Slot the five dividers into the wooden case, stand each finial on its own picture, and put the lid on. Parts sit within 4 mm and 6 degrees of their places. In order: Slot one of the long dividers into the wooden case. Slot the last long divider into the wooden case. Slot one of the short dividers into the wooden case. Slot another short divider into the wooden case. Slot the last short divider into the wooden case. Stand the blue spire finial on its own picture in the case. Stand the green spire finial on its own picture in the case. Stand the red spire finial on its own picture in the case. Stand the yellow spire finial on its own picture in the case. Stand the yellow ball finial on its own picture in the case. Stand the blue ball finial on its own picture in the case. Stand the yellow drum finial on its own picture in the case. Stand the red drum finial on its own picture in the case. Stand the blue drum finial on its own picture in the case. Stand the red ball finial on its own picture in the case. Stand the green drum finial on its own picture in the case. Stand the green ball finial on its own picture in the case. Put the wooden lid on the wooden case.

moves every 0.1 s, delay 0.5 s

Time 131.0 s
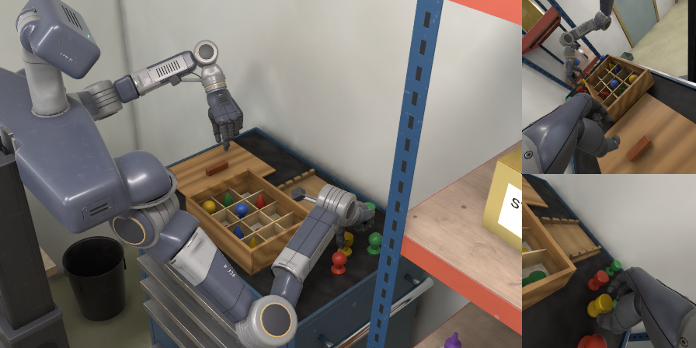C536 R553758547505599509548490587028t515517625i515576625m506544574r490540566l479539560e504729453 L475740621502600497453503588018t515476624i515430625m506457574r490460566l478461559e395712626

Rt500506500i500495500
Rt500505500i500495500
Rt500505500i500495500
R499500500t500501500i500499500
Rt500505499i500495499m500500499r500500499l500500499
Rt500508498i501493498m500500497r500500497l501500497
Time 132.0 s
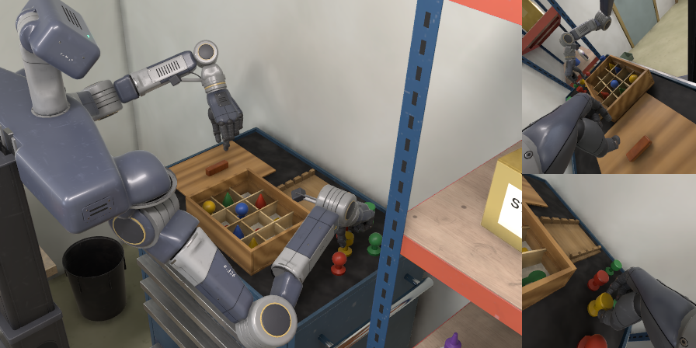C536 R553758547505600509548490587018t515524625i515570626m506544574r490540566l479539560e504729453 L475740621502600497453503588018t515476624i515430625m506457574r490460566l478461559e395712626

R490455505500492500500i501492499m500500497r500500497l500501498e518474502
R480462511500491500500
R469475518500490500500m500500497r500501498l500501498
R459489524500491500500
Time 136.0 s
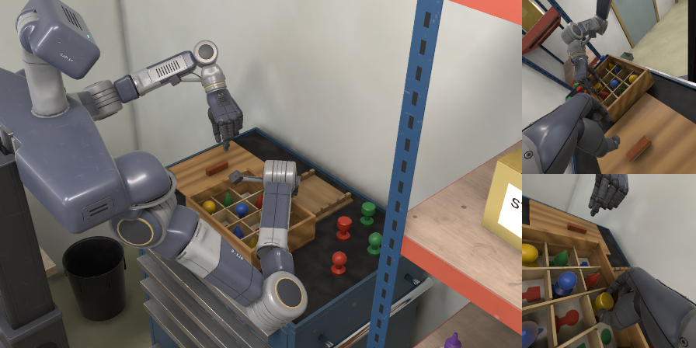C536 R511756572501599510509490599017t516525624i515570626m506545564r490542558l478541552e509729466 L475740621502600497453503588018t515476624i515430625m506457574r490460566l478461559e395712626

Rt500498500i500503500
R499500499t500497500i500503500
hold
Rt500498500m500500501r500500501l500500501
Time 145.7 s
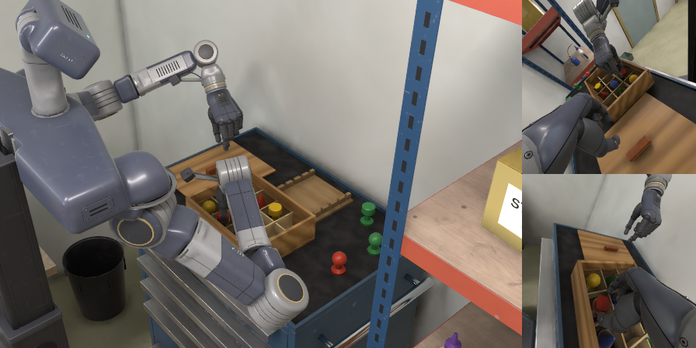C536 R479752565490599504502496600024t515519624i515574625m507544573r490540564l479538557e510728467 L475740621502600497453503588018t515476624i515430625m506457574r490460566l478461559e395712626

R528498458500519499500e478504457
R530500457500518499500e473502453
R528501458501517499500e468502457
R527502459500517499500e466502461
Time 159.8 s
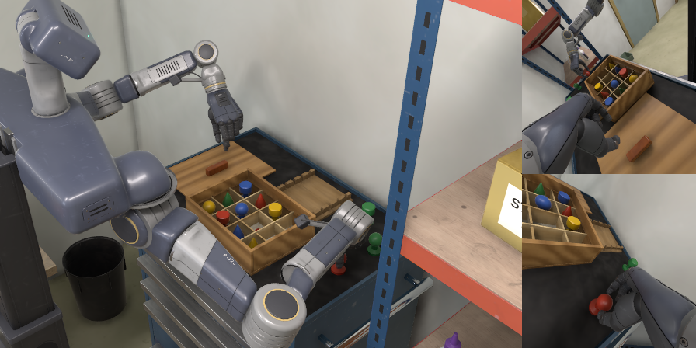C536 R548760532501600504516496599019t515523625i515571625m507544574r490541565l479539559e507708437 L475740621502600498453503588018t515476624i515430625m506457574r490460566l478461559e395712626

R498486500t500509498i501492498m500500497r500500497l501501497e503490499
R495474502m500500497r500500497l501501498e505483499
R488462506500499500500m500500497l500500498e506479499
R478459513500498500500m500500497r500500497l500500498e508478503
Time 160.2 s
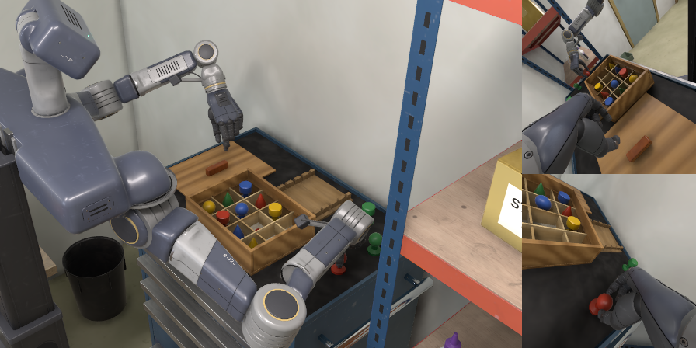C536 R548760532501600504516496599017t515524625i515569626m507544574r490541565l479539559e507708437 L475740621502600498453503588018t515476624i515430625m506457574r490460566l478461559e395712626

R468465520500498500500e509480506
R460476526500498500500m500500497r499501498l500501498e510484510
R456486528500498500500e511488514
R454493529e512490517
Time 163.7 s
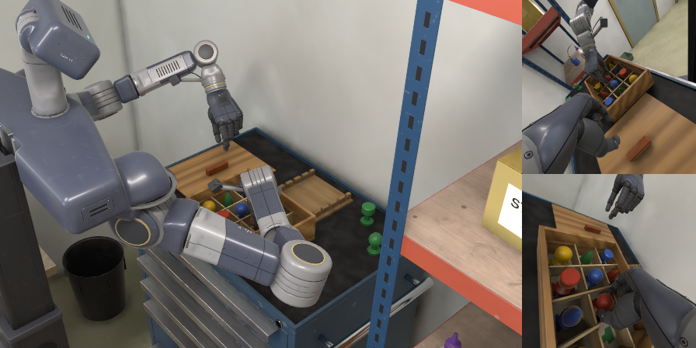C536 R500758563500600505509495599015t515525625i515568625m507544565r490542558l478540553e519703459 L475740621502600497453503588018t515476624i515430625m506457574r490460566l478461559e395712626

Ri500501500
Rt500499500m500500501r500500501l500500501
R499495499m500500503r500500502
R499486499m500500506l500499504e503489501
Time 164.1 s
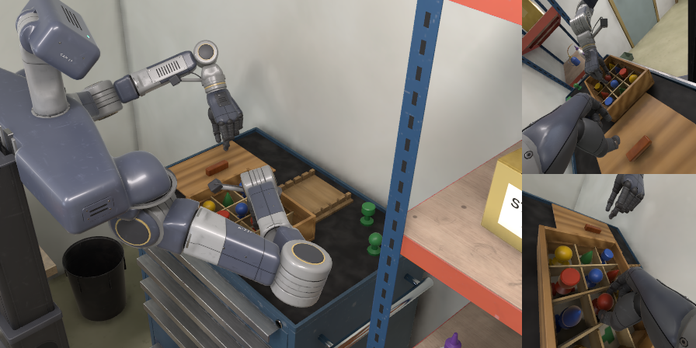C536 R500758563500600505509495599018t514524625i515571625m507544565r490542558l478540553e519703459 L475740621502600497453503588018t515476624i515430625m506457574r490460566l478461559e395712626

R502479500500501500500m500500506r500500502l501499504e504484502
R507478502500503499500m499500505r500500502l501499504e504485503
R520482504499504498500r500500502
R536487506499505498500m500500502r500500502l500500502
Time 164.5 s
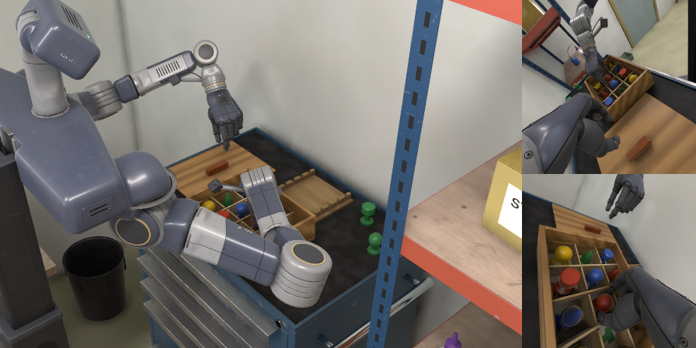C536 R500758563500600505509495599023t514521625i515573625m507544565r490542558l478540553e519703458 L475740621502600497453503588018t515476624i515430625m506457574r490460566l478461559e395712626

R548492508500505498500r500500502
R552495509500504498500m500500501r500500502e502495507
R553497509499503498500r500500502e503496510
R552499509499503498500e504497515
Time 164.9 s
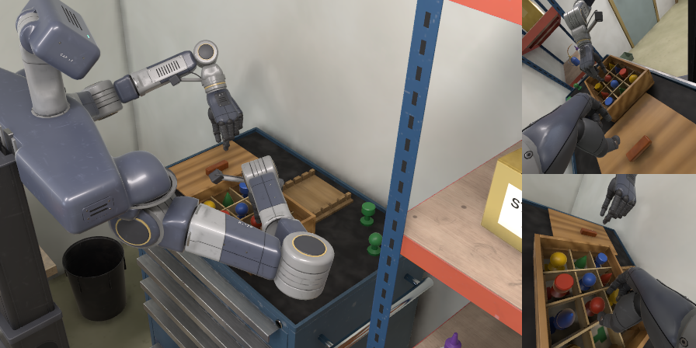C536 R501751563501600505511495599023t514520625i515573625m507543572r490541561l479539557e520697459 L475740621502600497453503588018t515476624i515430625m506457574r490460566l478461559e395712626

R552500509500504498500r500499501e503502515
R552499510500504498500r500499501e503503519
R552501509500504498500e503504523
R552503509500504498500e502506525
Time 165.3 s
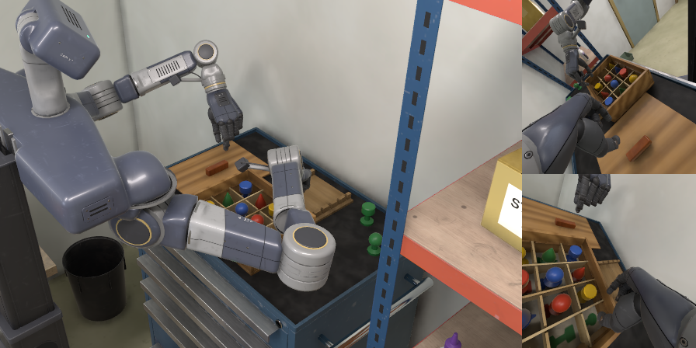C536 R520747567504600504518495598023t514520625i515573625m506543574r490541564l478539559e521694461 L475740621502600497453503588018t515476624i515430625m506457574r490460566l478461559e395711626

R548505508500504498500e501506526
R540508507499505497500e500504525
R529510505499505497500
R516510503500504498500
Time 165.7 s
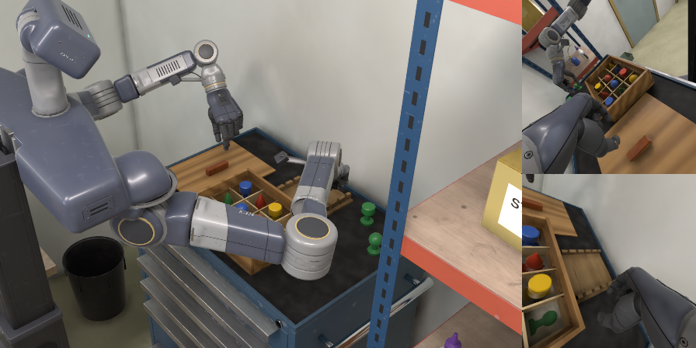C536 R541747571506600503522496597023t514520625i515573625m506543574r490541565l478539559e523694467 L475740621502600497453503588018t515476624i515430625m506457574r490460566l478461559e395712626

R507507501500503498500
R502504499
hold
hold
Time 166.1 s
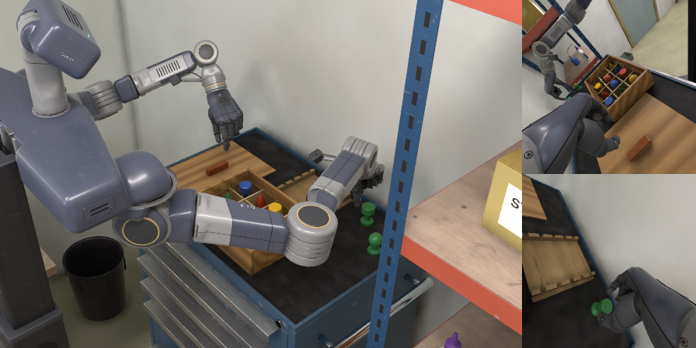C536 R565749576508600501528496596023t514520625i515573625m506543574r490540566l478539559e523696478 L475740621502600498453503588018t515476624i515430625m506457574r490460566l478461559e395712626

hold
hold
R499505499t501497500i500503500
R499510499
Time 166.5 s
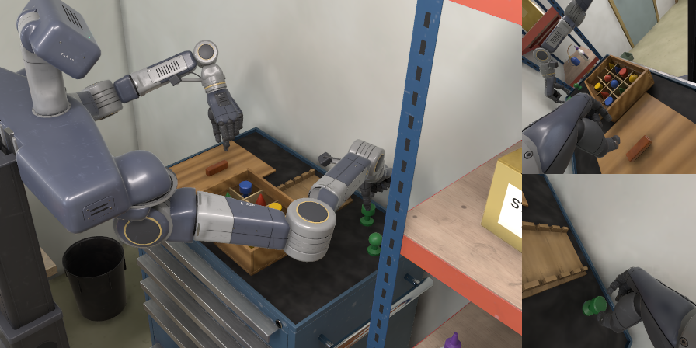C536 R570753577511599500532496595023t514520625i515573625m506543574r490540566l478539559e523697481 L475740621502600497453503588018t515476624i515430625m506457574r490460566l478461559e395712626

R499511500
R499508500t500499500
R499505499
R499502499
hold
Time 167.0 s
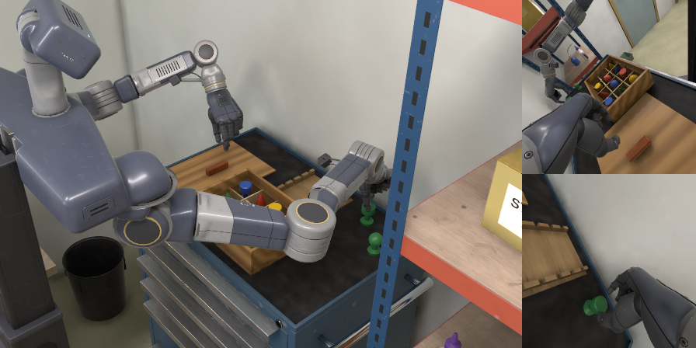C536 R570754577511599500532496595023t515520625i515574626m506543574r490540566l478539559e523698481 L475740621502600497453503588018t515476624i515430625m506457574r490460566l478461559e395712626

hold
hold
Rt500506500i500495500
hold
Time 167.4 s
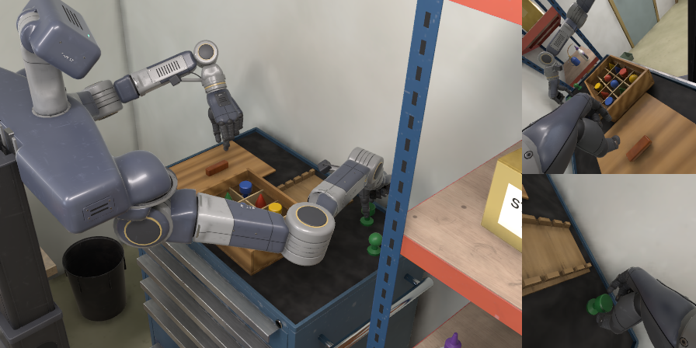C536 R570758577511599500532496595027t515518625i515576626m506543574r490540566l478539559e522700482 L475740621502600497453503588018t515476624i515430625m506457574r490460566l478461559e395712626

Ri500495500
Rt500505500i500494500
Rt500505500
Rt500501500i500499500
Rt500504499i500495499m500500499r500500499
Rt500507498i501492498m500500497r500500497l501500497
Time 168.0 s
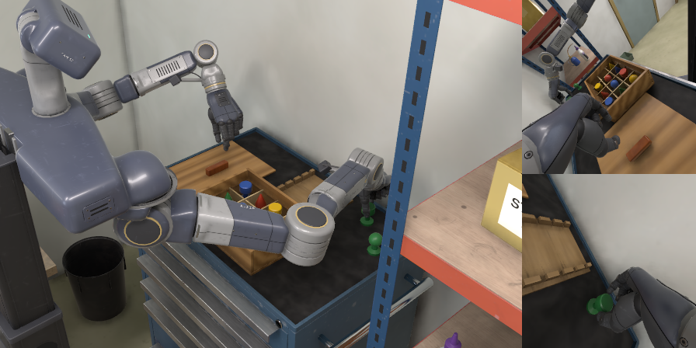C536 R570758577511599500532496595023t515520625i515574626m506543574r490540566l478539559e522700482 L475740621502600497453503588018t515476624i515430625m506457574r490460566l478461559e395712626

R498495499
R498486499t500509498i501491498m500500497r500500497
R493474497500499500500m500500497r500500497l501501498e502487495
R483464493500497500500m500500497l500501498e503479486
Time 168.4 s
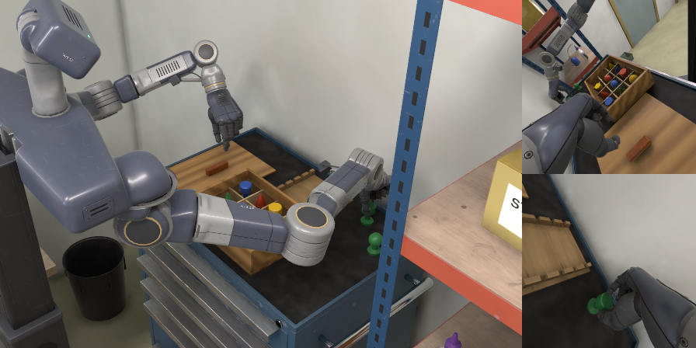C536 R570758577511599500532496595018t515524625i515570626m506543574r490540566l478539559e522700482 L475740621502600497453503588018t515476624i515430625m506457574r490460566l478461559e395712626

R472462488500496500500m500500497r500500497l500500498
R462468484500497500500m500500497l500500498
R456476482500498500500
R453483481500498501500t501508498m500501498r500501498l500501499e497486474
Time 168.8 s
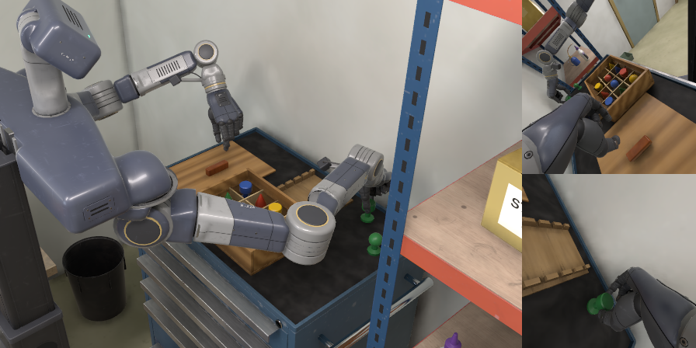C536 R570756577511599500532496595016t515524624i515569625m506543571r490540563l479539556e523699481 L475740621502600497453503588018t515476624i515430625m506457574r490460566l478461559e395712626

R452487481500497501500
R451490481
R450491480500498500500t501508499m500500499r500502499l500501499e494492479
R450494480500497501500e494492481
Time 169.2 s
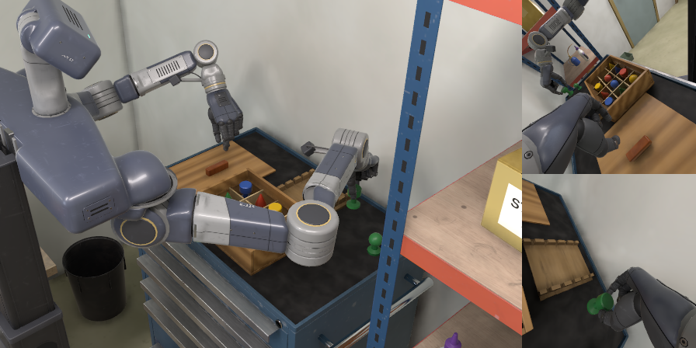C536 R557740571511599501528496596016t515525624i515569625m506543567r490540559l479540553e523691472 L475740621502600497453503588018t515476624i515430625m506457574r490460566l478461559e395712626

R451499480499497501500e494494482
R451505481499497500500e494499485 Le501499501
R458513483500497500500e496507488
R470520488500497501500e497511493 Le501497500
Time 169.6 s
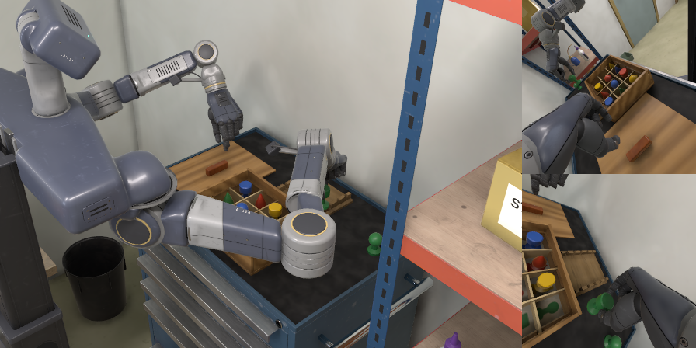C536 R536735563511599502525495597017t515524624i515569625m506544565r490541558l478541553e521686459 L475740621502600497453503588018t515476624i515430625m506457574r490460566l478461559e395712626

R481523493500497501500e499513497 Le503501500
R491518497
R497511499
R499505499
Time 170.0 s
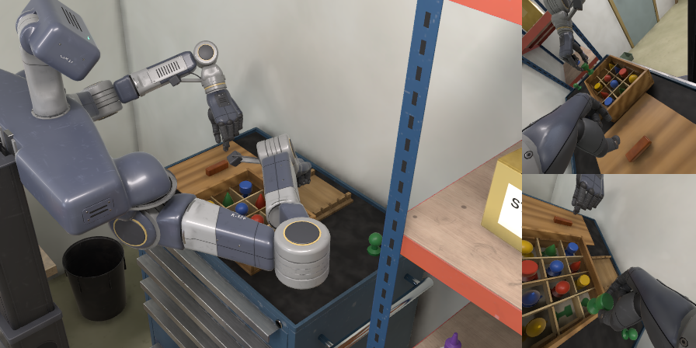C536 R515735554512599502520496598017t515524625i515569625m506544564r490543557l478542552e519683451 L475740621502600497453503588018t515476624i515430625m506457574r490460566l478461559e395712627

hold
hold
hold
hold
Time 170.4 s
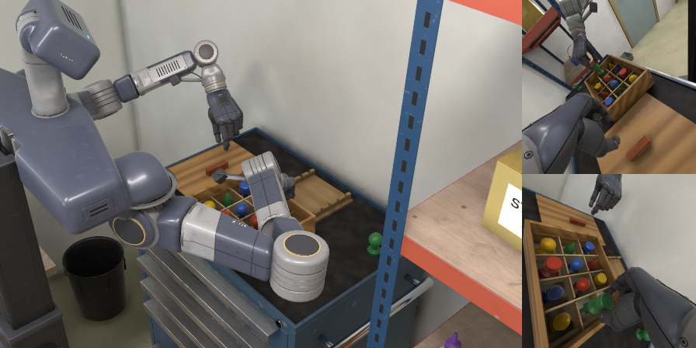C536 R509744552511599503517496598017t515524625i515569625m506544564r490543557l478542552e517688448 L475740621502600497453503588018t515476624i515430625m506457574r490460566l478461559e395711627

R499507499
R499515499
R499521499
R499522499
R499518499
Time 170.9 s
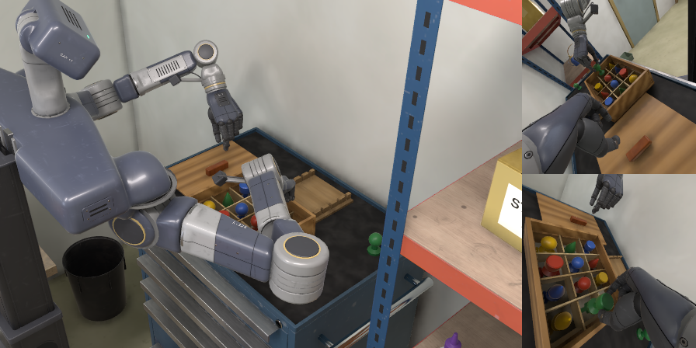C536 R509745551511599502517496598017t515524625i515569625m506544564r490543557l478542552e517689448 L475740621502600498453503588018t515476624i515430625m506457574r490460566l478461559e395711627

R499511499
R499506499
hold
R499500500
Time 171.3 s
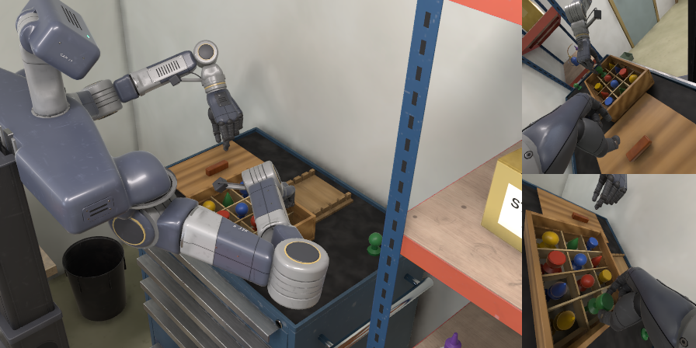C536 R509750551510599502517496598017t515524625i515569625m506544564r490543557l478542552e517693448 L475740621502600497453503588018t515476624i515430625m506457574r490460566l478461559e395711627

R499500500
hold
hold
Rt500504499i500496499
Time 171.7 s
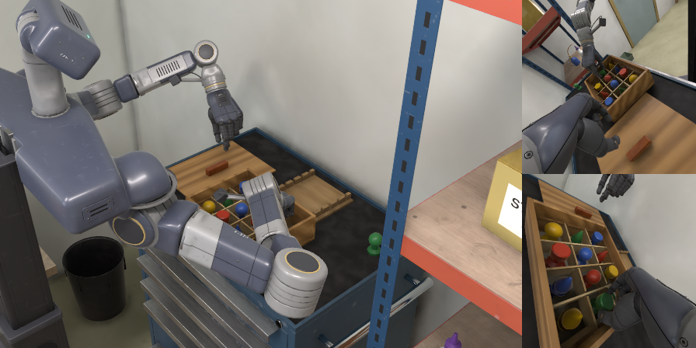C536 R509756551510599503517496598017t515524625i515569625m506544564r490543557l478542552e516698448 L475740621502600497453503588018t515476624i515430625m506457574r490460566l478461559e395711627

Rt500501500i500500501
Rt500499500i500502500
Rt500497500i500503500
Rt500496500i500504500
Ri500503500
Rm500500501
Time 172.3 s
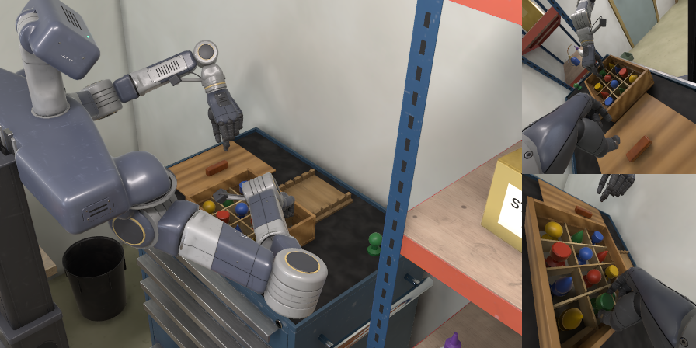C536 R509756551511599502517496598017t515524625i515569625m506544564r490543557l478542552e516698448 L475740621502600497453503588018t515476624i515430625m506457574r490460566l478461559e395711627

Rm500499505r500498503l500498503
Rm500500506r500498504l500499503
Rm500500506r500499503l501498505
R499494499m500500505r500498503l501499504
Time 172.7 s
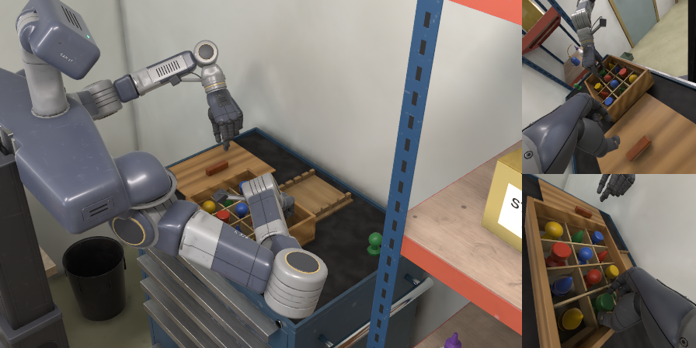C536 R509757551511599502517496598022t515521625i515572626m506544564r490543557l478542552e516698448 L475740621502600497453503588018t515476624i515430625m506457574r490460566l478461559e395711627

R499485499m500500502r500498503l501499504e503485501
R503478499m500500502r500499503l500500502e503480501
R510474499499499499500l500500502
R523479498499499498500r500501502l500500501
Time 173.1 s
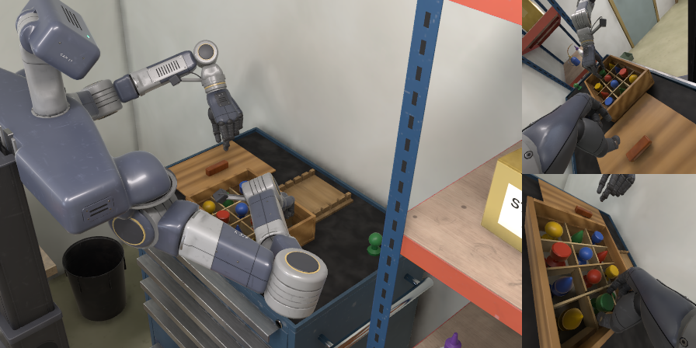C536 R509757551511599502517496598024t515519625i515574626m506544569r490541560l478540555e516698448 L475740621502600497453503588018t515476624i515430625m506457574r490460566l478461559e395711627

R539490498500500498500m500500501
R550499497500500498500
R554503496500500498500r500500501
R554505497500500497500e502504505
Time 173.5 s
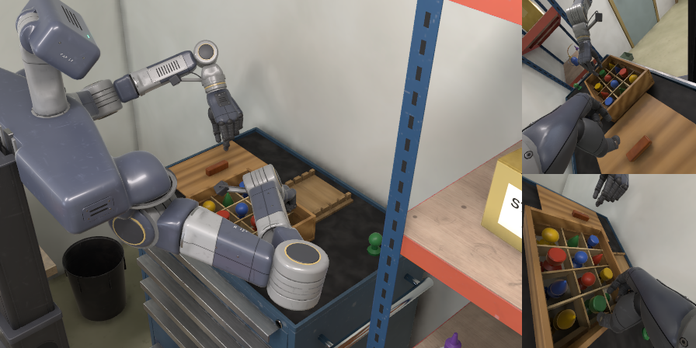C536 R510750551511599502517496598024t515519625i515574626m506543573r490539564l479539559e517693448 L475740621502600497453503588018t515476624i515430625m506457574r490460566l478461559e395711627

R553505497500499497500e503506507
R553505497500499497500e504509510
R553505497500500497500e505510513
R549505497
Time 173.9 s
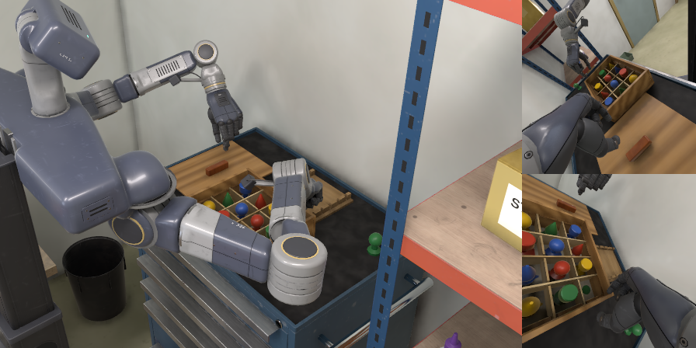C536 R528746551514599501516496599024t515519625i515574626m506543574r490540565l479539560e517688446 L475740621502600497453503588018t515476624i515430625m506457574r490460566l478461559e395711627

R542506497499499498500
R531507497499499498500
R518507498500500498500
R508506499
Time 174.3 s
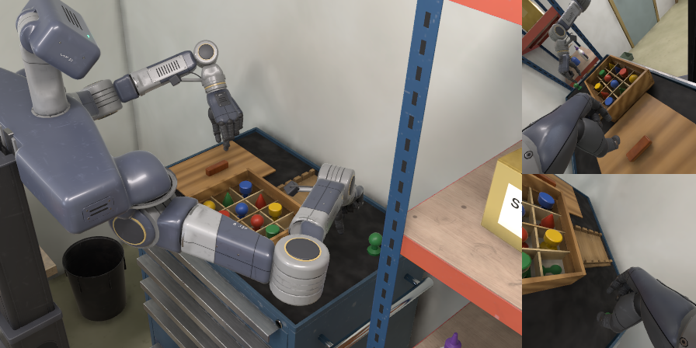C536 R552749550517599502516496599024t515519625i515574626m506543574r490540566l479539560e517691448 L475740621502600498453503588018t515476624i515430625m506457574r490460566l478461559e395711627

R503503499
R500501500500500499500
hold
hold
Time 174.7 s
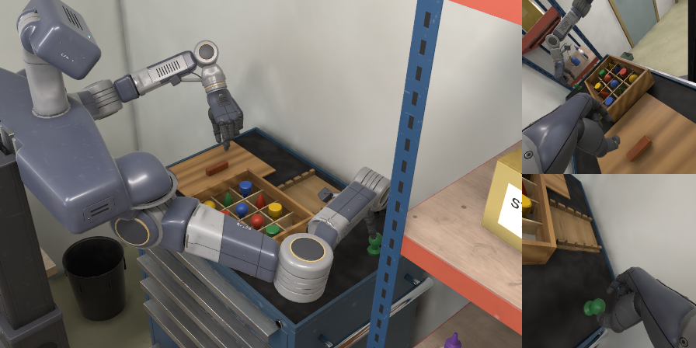C536 R569752549519598501515496599024t515519625i515574626m506543574r490540566l479539560e519695455 L475740621502600498453503588018t515476624i515430625m506457574r490460566l478461559e395711627

hold
R498506500t500498500i500502500
R499513500
R499514500i500502500
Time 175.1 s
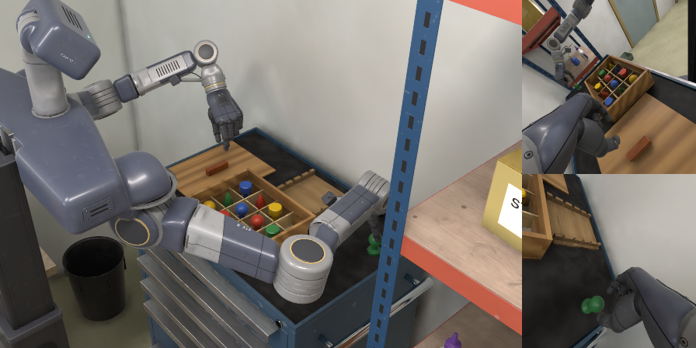C536 R571753549520598501515496599024t515519625i515574626m506543574r490540566l479539560e519697456 L475740621502600498453503588018t515476624i515430625m506457574r490460566l478461559e395711627

R499511500e500503503
R499507500
hold
hold
hold
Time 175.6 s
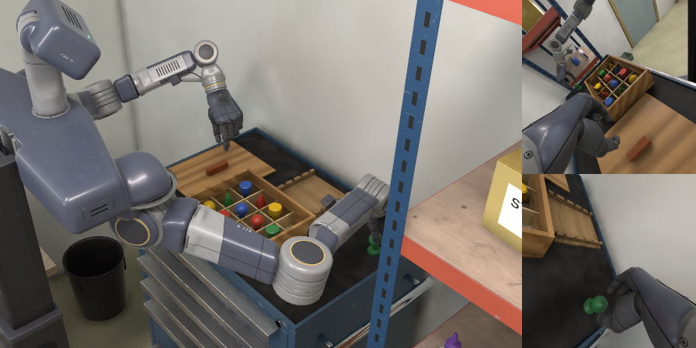C536 R571756549520598501515496599026t515518625i515575626m506543574r490540566l479539560e519699456 L475740621502600497453503588018t515476624i515430625m506457574r490460566l478461559e395711627

hold
Lt500501500i500498500m500500501
Lt500508502i501490502m499499512
Lt499521502i503478502m498488533
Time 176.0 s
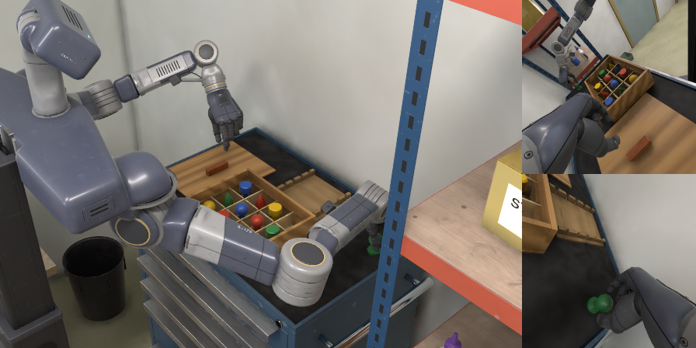C536 R571760549520598501515496599027t515518625i515576626m506543574r490540566l479539560e519700457 L475740621502600498453503588018t515476624i515430625m506457574r490460566l478461559e395711627

Lt500530499i506471499m498458546
Lt500527497i506478497m500446537
Li506486497m502452517
Lm502474502
Lm501489499
hold
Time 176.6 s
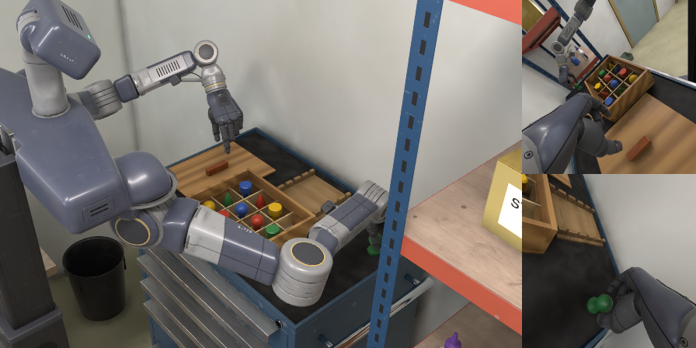C536 R571760549520598501515496599027t515518625i515576626m506543574r490540566l479539560e519700457 L475740621502600497453503588043t515490627i517413628m505452599r490460566l478461559e395711627

Lm500498500
Rt500503500i500497500 Lt500496501i500502501m500502500
Rt500506500i500494500 Lt500485501i500510501m500510500
Rt500506500 Lt500484501i500512501m500512500
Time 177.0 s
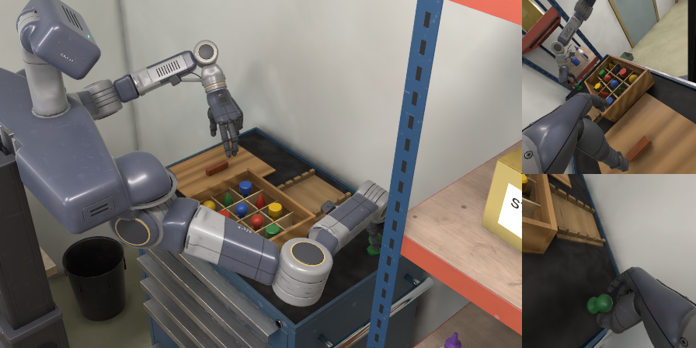C536 R571760549520598501515496599027t515518625i515576626m506543574r490540566l479539560e519700457 L475740621502600497453503588096t515512623i524394624m506397626r490460566l478461559e395711627

Rt500505500i500494500 Lt500487500i500512500m500512500
Rt500505500i500494500 Lt500488500i500511500m500512500
Rt500505500i500494500 Lt500486500i500512500m500512500
Rt500503499i500496499 Lt500485500i500512500m500512500
Rt501507498i501492498m500500498r500501498l500500498 Lt500488500i500511500m500512500
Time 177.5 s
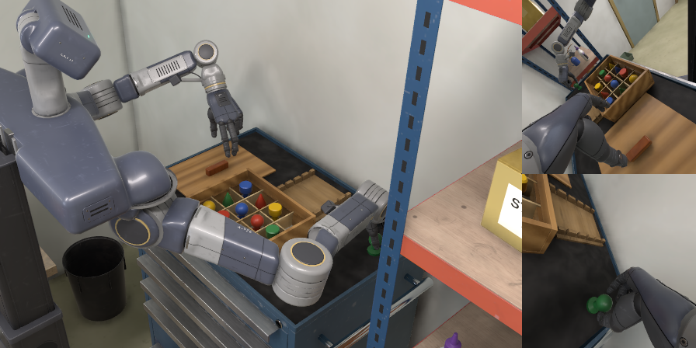C536 R571760549520598501515496599021t515521625i515572626m506543574r490540566l479539560e519700457 L475740621502600498453503588087t515502625i524401626m506401625r490460566l478461559e395711627

Rt501508498m500500497r500500497l501500497 Li500512500m500512500
Rt501510498i501492498m500500497 Lt500499500i500505500m500505500
Rm500500497r500500497l501501497 Lt500498500i500506500m500505500
Rt500509498i501492498m500500497r500500497 Lt500498499i500502499m500502499
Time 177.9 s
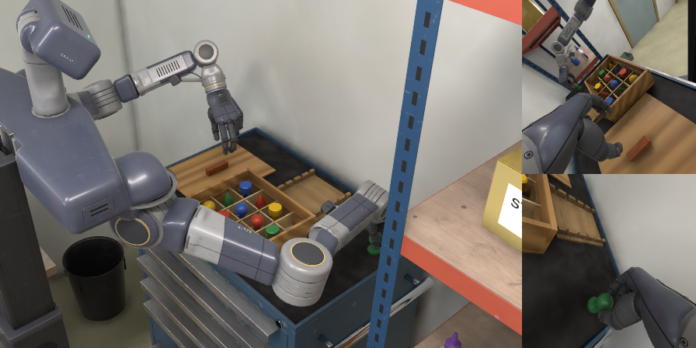C536 R571760549520598501515496599016t515524625i515569626m506543574r490540566l479539560e519700457 L475740621502600498453503588055t515486624i524416626m506416625r490460566l478461559e395711627

Lt500501500i500502500m500501500
Rm500500497r500500497l500500498 Lt500499500i500501500m500501500
Lt500501500i500499500
R498493500m500500497r499501498l500501498 L498499500500499500500t500497500i500501500
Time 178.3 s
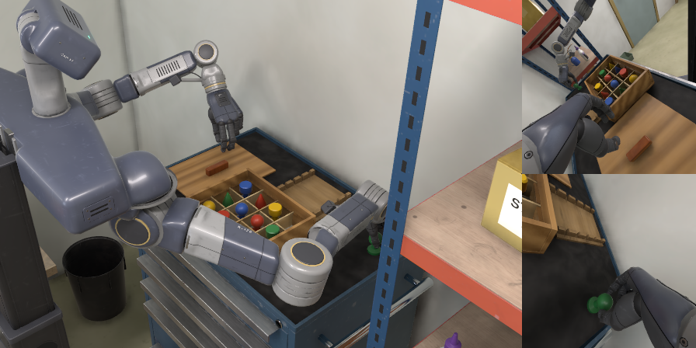C536 R571760549520598501515496599016t515525625i515568626m507544571r491540563l479539557e519700457 L475740621502600497453503588035t515477624i524428626m506428625r490460566l478461559e395711627

R498484500 L498499501500498500500t500499500
R493471501 L496504504500496499500
R484461503500499500500i501491498m500501499r500501499 L493511507500494499500t500501500
R470464506500498500500e501475494 L491519510499493500500
R457474510500498500500 L490525511499492500500
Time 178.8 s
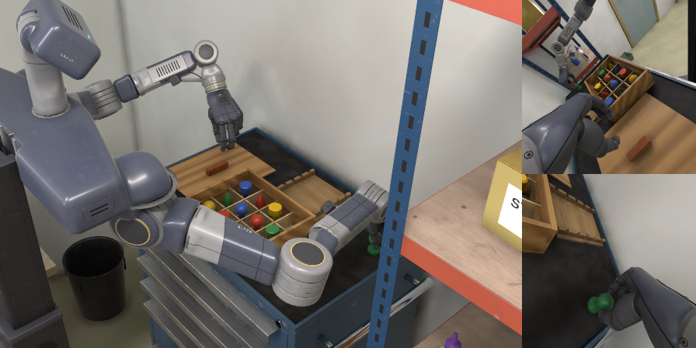C536 R571760549520598501515496599016t515525624i515568625m507544567r491540559l479540554e519700457 L475740621502600497453503588031t515476624i524430625m506430625r490460566l478461559e395711627

R450483512500498500500 L491526510499492499500
R449487512 L493524507500493500500
R448488512500499500500e501482503 L496519503500495500500e493507497
R448488512500498500500e502481508 L498514501500496500500
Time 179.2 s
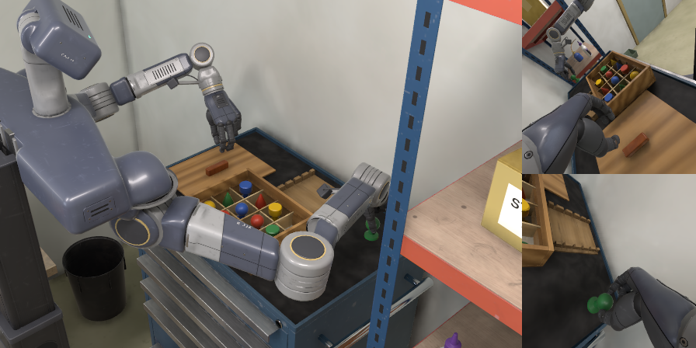C536 R567747550520598501514496599016t515525624i515568625m507544565r490541558l479541553e520694455 L473743623502600497447503585030t515475624i524431625m506430625r490460566l478461559e392713626

R449492512e503487511 L499508500500497500500
R452497511500499501500e504494512 L499505500500498500500
R463508509500499501500e504500513 L499503500
R476520506500498500500
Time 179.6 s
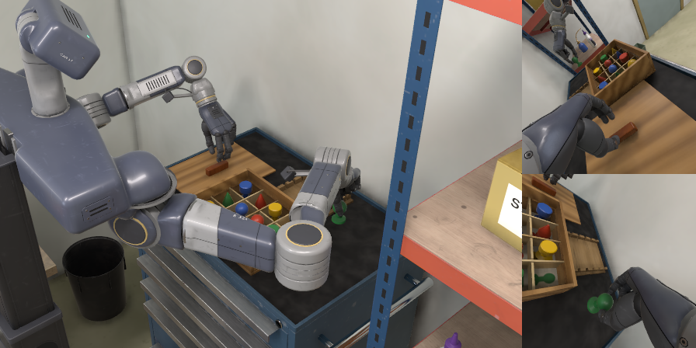C536 R546739555521598502512496599016t515525624i515568625m507545565r490541558l479541553e519686452 L470754627503600496438504578030t515476624i524431625m506430625r490460566l478461559e387720624

R488522502
R495517500
R499510499
R499504499
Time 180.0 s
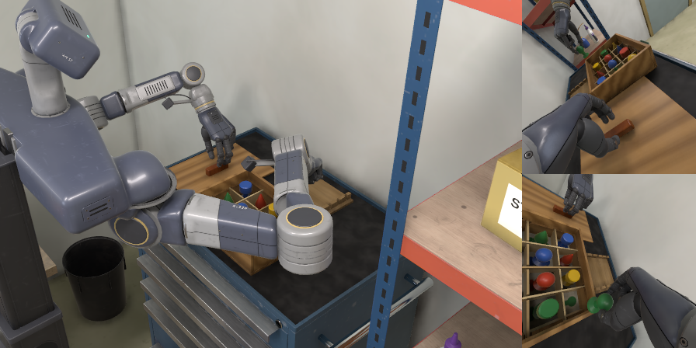C536 R525737560520598502509496599016t515525624i515568625m507545565r490541558l479541553e520679455 L470758627503600496435505576030t515476624i524431625m506430625r490460566l478461559e385722623

R499501499
hold
hold
hold
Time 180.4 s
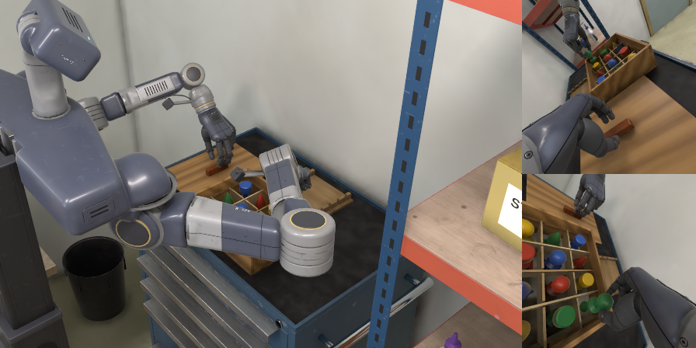C536 R520746561520598502508496600016t515525624i515568625m507545565r490541558l479541553e521684457 L470758628503600496435505576030t515476624i524431625m506430625r490460566l478461559e385722623

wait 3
R499499498
hold
hold
R500507499 L499506499
R500515499 L499512499
R500521499 L499513499
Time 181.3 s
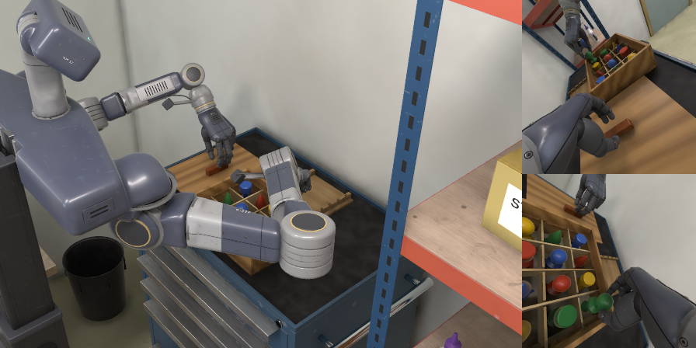C536 R520746561520598502508496600016t515525624i515568625m507545565r490541558l479541553e521685457 L470758628503600496435505576030t515476624i524431625m506430625r490460566l478461559e385722623

R500522499e500513504 L499510499
R499518499e500510502 L498506499
R499512499e500507502 L498502499
R499506499
